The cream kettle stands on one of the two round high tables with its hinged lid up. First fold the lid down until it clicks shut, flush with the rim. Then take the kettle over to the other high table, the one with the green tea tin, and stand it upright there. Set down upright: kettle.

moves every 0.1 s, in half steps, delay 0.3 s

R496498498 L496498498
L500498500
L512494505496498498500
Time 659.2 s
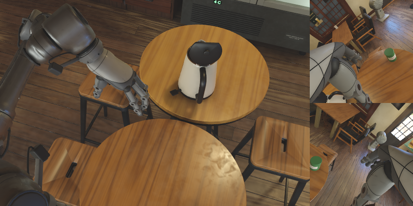C554 R477664291500600500595500470104t509490633i525612635m507613635r489613631e410616222 L481676380500600500405500530104t509510633i525388635m507387635r489387631e418679447

L535490517491492495500
L564486533484486490500e507518502
L589488550480482488500e513526503
L613492572477478485500e517530501
L632502595477472482500e515536503
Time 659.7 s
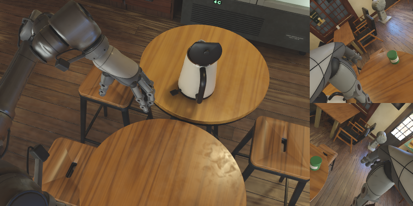C554 R477664291500600500595500470104t509490633i525612635m507613635r489613631e410616222 L489674383503600494403504525104t509510633i525388635m507387635r489387631e419680447

L643518618480466480500e521542500
L646536636486462478500e527544498
L639554650495460478500e529548497
L628570656505462481500e532546494
L614580655513464484500e536542490
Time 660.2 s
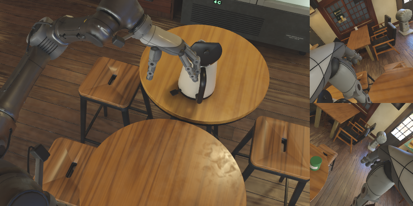C554 R477664292500600500595500470104t509490633i525612635m507613635r489613631e410616222 L524677409520596479402520499104t509510633i525388635m507387635r489387631e424688447

L595584645520468486500e535540489
L573582627522472489500e532536489
L555574606525478492500e531534487
L538558583525482495500e525528489
L523542559520488496500e519522492
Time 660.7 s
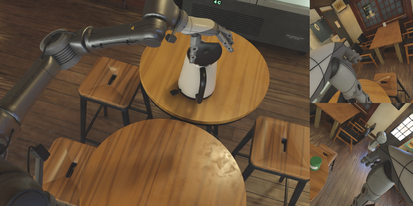C554 R477664292500600500595500470104t509490633i525612635m507613635r489613631e410615222 L552697447534594495409531474104t509510633i525388635m506387635r489387631e432697445

L512522537513492497500e515512493
L503512516e510510497
hold
hold
hold
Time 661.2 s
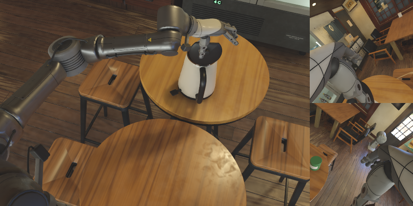C554 R477664292500600500595500470104t509490633i525612635m507613635r489613631e410615222 L559707462535593511412537470104t509510633i525388635m507387635r489387631e435701443

hold
hold
hold
L492494496
hold
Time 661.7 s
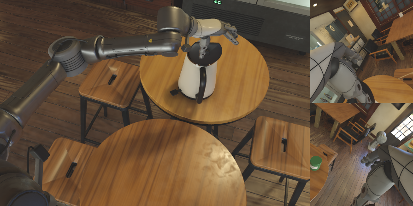C554 R477664291500600500595500470104t509490633i525612635m507613635r489613631e410616222 L559707462536593512412537470104t509510633i525388635m507387635r489387631e435701443

hold
hold
hold
L489504517t500497501i500503501m500503500r500503500
L484510537t501494501i500506501m500506500r500506500
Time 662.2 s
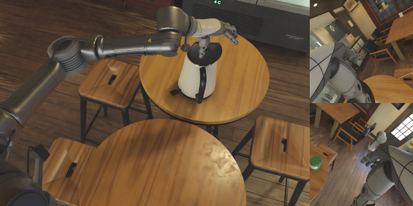C554 R477664291500600500595500470104t509490633i525612635m507613635r489613631e410615222 L559707462536593511412537470104t509510633i525388635m507387635r489387631e435701443

L483510548503500500500t501491500i500509500m500509500r500509500
L486504546t502490500i500509500m500510500r500510500
L491500542t502491499i500509499m500511500r500510500
L492500540500500500500t502491500i500510500m500511500r500510500
L491506542t500493500i500503500m500502500r500505500
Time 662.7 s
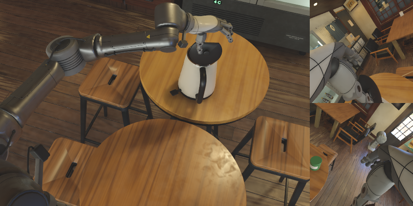C554 R477664292500600500595500470104t509490633i525612635m507613635r489613631e410615222 L557709470535593512412537471086t510500634i525398636m506397635r489397631e433701444

L490514547t502474498i499513500m500508499r500504500
L488526554t504455490i499525497m500514498
L486538558t499505500i501500500m500502500r500502500
L485552554t497517502i501495500m500501501r500506500
L488556544t496525503i501488501m500495501r500502500
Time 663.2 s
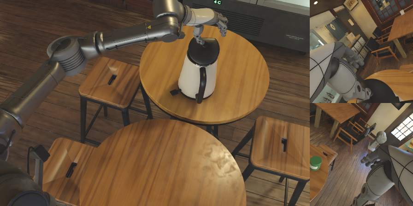C554 R477664291500600500595500470104t509490633i525612635m507613635r489613631e410616222 L556713483535593512412537471037t516468632i524419635m506413634r489407631e435701443

L492550528t498510500i500495500m500497500r500499500
L494542515
L495532507m500498500
L496528501
L494526500
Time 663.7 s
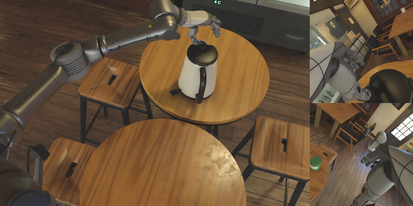C554 R477664292500600500595500470104t509490633i525612635m507613635r489613631e410616222 L554726493535593512412537471064t512489634i525409636m506409635r489408631e436707442

L496532498
L500540500t499503501
L504546502t499507501
Lt498510501
L511544504t498513501
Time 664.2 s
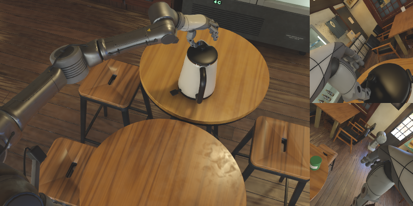C554 R476663291500600500595500470104t509490633i525612635m507613635r489613631e410616222 L552729493535593513412537471058t513483633i525409635m506408635r489408631e436709442

L511544504t497516502
Lt497517501
Lt497519501
L511540504t496521501
L511520504t496523500
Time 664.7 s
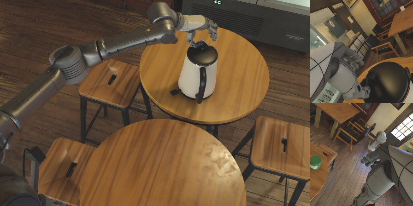C554 R476664290500600500595500470104t509490633i525612635m507613635r489613631e411616222 L552729493534593512411536471056t514481633i525409635m506408635r489408631e437709442

L512496498t496524500
L508476472t496525499
L500460440t497520498e463488518
L490464407
L484482388t502490500
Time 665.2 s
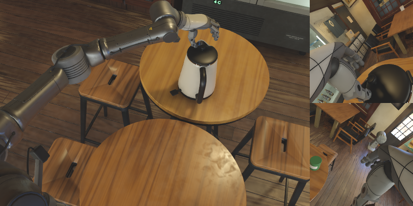C554 R478664292500600500595500470104t509490633i525612635m507613635r489613631e410616222 L555728492533593512411535471074t510498635i525409635m506408635r489408631e437708442

L486512384t502484501
L494534390t502486501
L500556403t501493500
L500566416
L494570434
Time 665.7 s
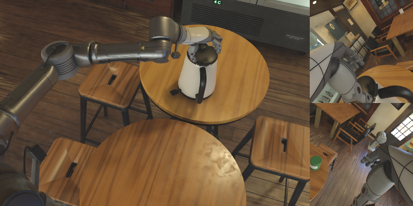C554 R476663291500600500595500470104t509490633i525612635m507613635r489613631e410615221 L553727466535593513412538471068t511493634i525409635m506408635r489408631e427712446

L489568449
L485564466
L479556478
L471538490
L462518495
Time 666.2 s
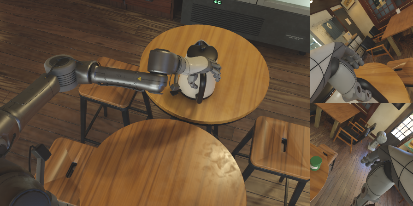C554 R477664292500600500595500470104t509490633i525612635m507613635r489613631e410615222 L553743452535593513412538471065t512490634i525409635m506408635r489408631e425723445

L455502499
L448498500
L439496505e450498516
L432498510r498504500e445500515
L432498518r498505500e442502512
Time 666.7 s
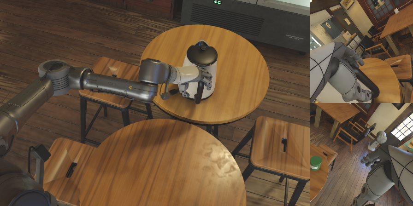C554 R477664291500600500595500470104t509490633i525612635m507613635r489613631e410615222 L544750450536593512412538472065t512490634i525409635m506408635r490404631e416730446

L434500524r498505500e445502509
L439500530r498505501
L442500533r497504501
L444500539
L449502545
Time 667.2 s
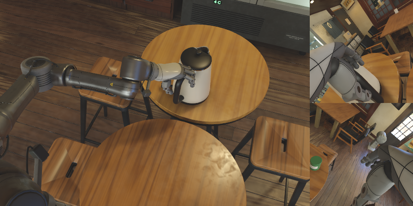C554 R477664291500600500595500470104t509490633i525612635m507613635r489613631e410616222 L528749454536593513412538472065t512490634i525409635m506408635r490408631e400730449

L458504546r497496500
L465502545r497494500
L472502539r497492500
L480498530r497491500
L491482511r498491500
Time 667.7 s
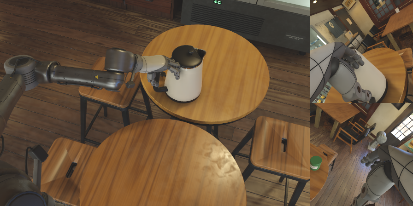C554 R476664291500600500595500470104t509490633i525612635m507613635r489613631e410616222 L516749462536592513412539472065t512490634i525409635m506408635r489415631e390730450

L496460493r499491500
L490438482
L479428481r500491499
L474438485r501497500
L475454489r502503500e487472506
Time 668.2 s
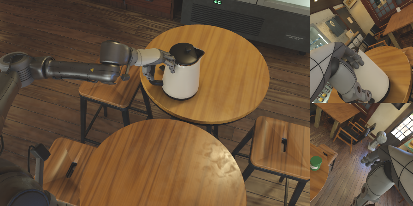C554 R477664292500600500595500470104t509490633i525612635m507613635r489613631e410616222 L512743465536593512412538471065t512490634i525409635m506408635r487407632e385726451

R494498500 L483476496r502505500e493482504
L493490498
hold
hold
hold
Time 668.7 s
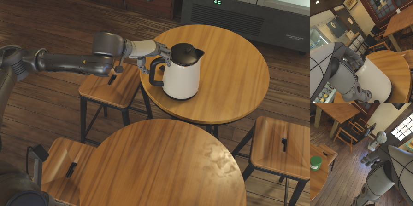C554 R477664291500600500595500470104t509490633i525612635m507613635r489613631e410616222 L508733463535593512412537471065t512490634i525409635m506408635r489407631e383721452

hold
hold
L499500490496504498500
L507506474491510495500e500500500
L514510457485518492500
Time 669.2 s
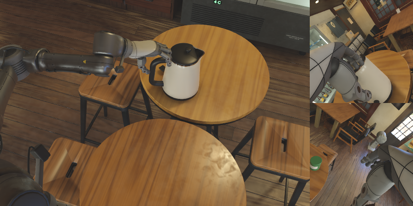C554 R477664291500600500595500470104t509490633i525612635m507613635r489613631e410616222 L509733463535593512412537471065t512490634i525409635m506408635r489408631e383721452

L519510439478524487500e500500500
L521506425470530483500e497500500
L519502414462532477500e497500500
L517492408456532469500e494502500
L514480408449528464500e494500500
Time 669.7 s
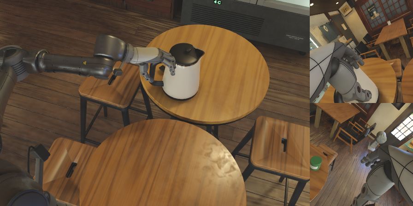C554 R477664292500600500595500470104t509490633i525612635m507613635r489613631e410616222 L513736450543590492411541480065t512490634i525409635m506408635r489408631e382721452

L509466417442522460500e494500500
L504456436436514457500e494500500
L498450463433504454500e494498500
L495450494431490456500e492502499
L488458523428478458500e493494501
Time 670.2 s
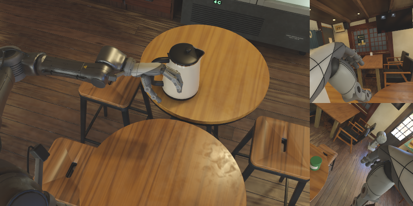C554 R477664292500600500595500470104t509490633i525612635m507613635r489613631e410616222 L518731429559563450420557478065t512490634i525409635m506408635r489408631e380722452

L484472555431464464500e493494501
L476496580433454473500e493504498
L466520596436444480500e493506498
L457544604444440489500e496504498
L447564602449438498500e496504498
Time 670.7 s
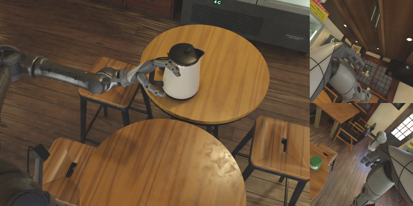C554 R477664292500600500595500470104t509490633i525612635m507613635r489613631e410616222 L516719437585498447455551427065t512490634i525409635m506408635r489408631e377721452

L438578591455438506500e494502500
L432584578462442511500e497502500
L431582561468448514500e500500500
L435570547473456515500e500500500
L442560533479464515500e500500500
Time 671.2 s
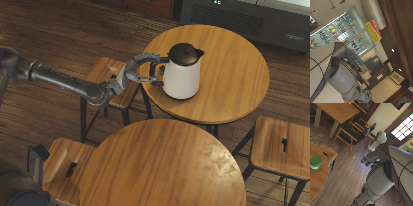C554 R477664292500600500595500470104t509490633i525612635m507613635r489613631e410616222 L503735464599485502504514401065t512490634i525409635m506408635r489408631e374722451

L456544522485474513500e502504499
L472526510491484508500e503502500
L484510503495492504500e506500500
hold
hold
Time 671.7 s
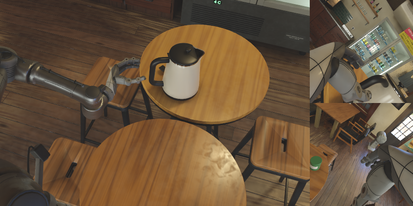C554 R477664292500600500595500470104t509490633i525612635m507613635r489613631e410616222 L490750474595499532532500405065t512490634i525409635m506408635r489408631e373722451

hold
L499498498
L503500500
L517504504
L533508509502500499500
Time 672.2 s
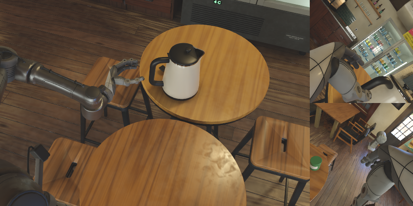C554 R477664292500600500595500470104t509490633i525612635m507613635r489613631e410616222 L490751474594500533533500406065t512490634i525409635m506408635r489408631e374722451

L546508514
L550508516
L551502517
L548498517e550504500
L545496517
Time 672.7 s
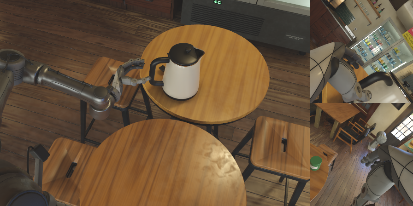C554 R477664292500600500595500470104t509490633i525612635m507613635r489613631e410616222 L499753477594499533533500406065t512490634i525409635m506408635r489408631e382726451

L543496516
L534498513
L523496509
L510496502
hold
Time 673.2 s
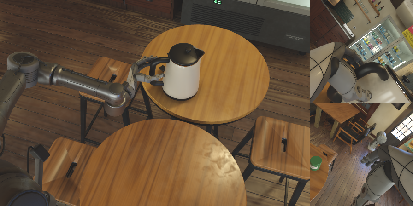C554 R477664291500600500595500470104t509490633i525612635m507613635r489613631e410616222 L511753481594499533533500406065t512490634i525409635m506408635r489408631e391727451

hold
hold
Lt498511500i500511500m500511500r500511500
Lt497522499i502513502m501513503r499515502
Lt496526496i501523496m500522494r499522495
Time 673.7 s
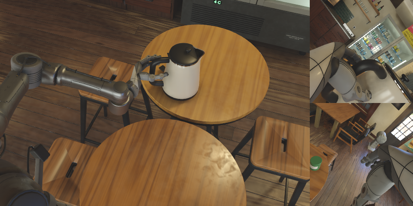C554 R477664292500600500595500470104t509490633i525612635m507613635r489613631e410616222 L513753482594500533533500406065t512490634i525409635m506408635r489408631e394728451

Lt496528490i499523495m499522492r499522494
Lt498521490i497522493m498521491r499521492
Li496520490m499519488r500519490
Li497520489m500518487r502518488
Li498517488m500516486r503516487
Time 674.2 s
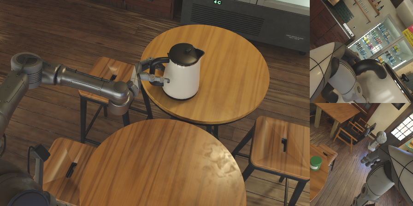C554 R477664292500600500595500470104t509490633i525612635m507613635r489613631e410616222 L513753482594500533533500406071t507527626i525440631m506439628r487439626e394728451

Li499512489m500514484r502515485
Li499506492m500512484r502513484
Li499504493m501510484r501511483
Li498504492m501509482r501509483
Li499502493m502507482r501508483
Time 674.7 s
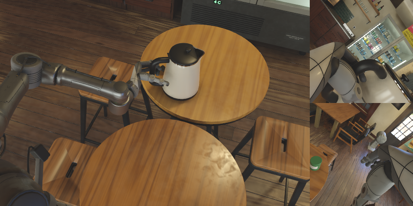C554 R477664292500600500595500470104t509490633i525612635m507613635r489613631e410616222 L513753482594500533533500406051t506532623i521465614m505465605r490466604e394728451

Li500501494m501505482r501506482
L490496498i501500494m500502486r501505482
L503498497i501500494r500502485
L517498496i500500494r500498492
L525498495i500500494m500500497r500497497
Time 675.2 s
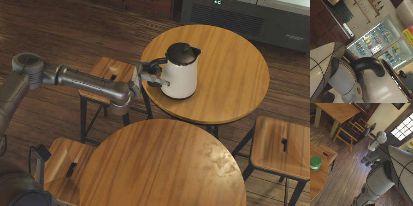C554 R477664292500600500595500470104t509490633i525612635m507613635r489613631e410616222 L514753482594499533533500406044t506532623i520468602m507475580r492477579e394728451

L526498494i500499494r500497499
L520498496i500499494
L513498497i500499494
L506496498i500499494
Li500498494
